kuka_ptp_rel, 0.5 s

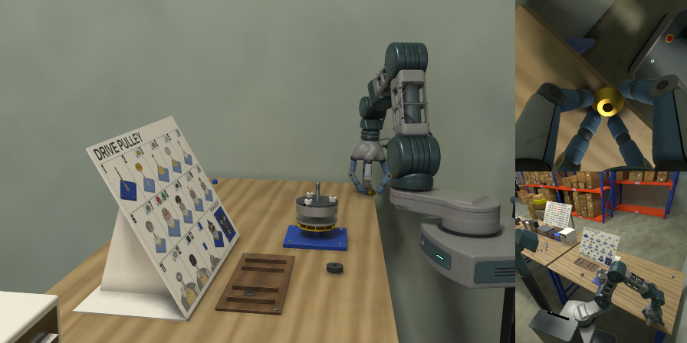R joints 48 42 12 117 -4 50 -161, 192 -459 19, 4 -1 -100, 26 97 0, 33, tips 0 -26 158, 45 0 158, 0 26 157, -14 0 157. Torso joints 534. Base. Camera 776 1394 473, -12 -97 -21, -99 12 1

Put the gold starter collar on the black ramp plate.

PTP_REL {A1 9.58, A2 9.75, A3 -1.24, A4 9.19, A5 -26.16, A6 -9.31, A7 -2.36}
SET_ring({ring_x -5.1, ring_y 0.0, ring_z 1.4})
